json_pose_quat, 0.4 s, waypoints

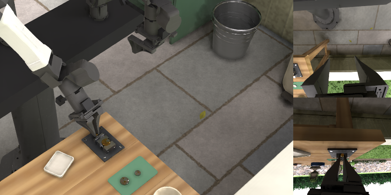R 424 -60 24, 72 4 -70, 5 99 10, 9. L 325 245 122, 2 1 -100, -3 100 1, 75. Camera 1106 -651 1195, -43 51 -75, 73 68 5
{"right": {"position": [0.424, -0.060, 0.024], "rotation": [0.388, 0.042, 0.920, 0.037], "gripper": 0.009}, "left": {"position": [0.325, 0.245, 0.122], "rotation": [0.011, -0.017, 1.000, 0.007], "gripper": 0.075}}

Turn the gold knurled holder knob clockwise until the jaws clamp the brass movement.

{"right": {"position": [0.424, -0.066, 0.021], "rotation": [0.376, 0.157, 0.858, 0.312], "gripper": 0.007}, "left": {"rotation": [0.012, -0.018, 1.000, 0.007]}}
